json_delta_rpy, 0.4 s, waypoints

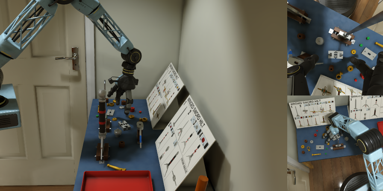R 684 -6 134, -16 1 -99, 0 100 1, 98, tips 0 -64 176, 30 125 157, 0 57 178, -30 125 157. Camera 113 -1361 791, 42 82 -37, 90 -44 4

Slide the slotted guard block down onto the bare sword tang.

{"arm": {"position": {"x": 12.2, "y": 3.9, "z": -67.0}, "rotation": {"roll": -0.2, "pitch": 0.6, "yaw": -0.1}, "grip": 0.62, "thumb": {"thumb_x": 0.0, "thumb_y": 2.4, "thumb_z": 0.3}, "index": {"index_x": 0.0, "index_y": 0.0, "index_z": -1.0}, "middle": {"middle_x": 0.0, "middle_y": -2.2, "middle_z": 0.1}, "ring": {"ring_x": 0.0, "ring_y": 0.0, "ring_z": -1.0}}}
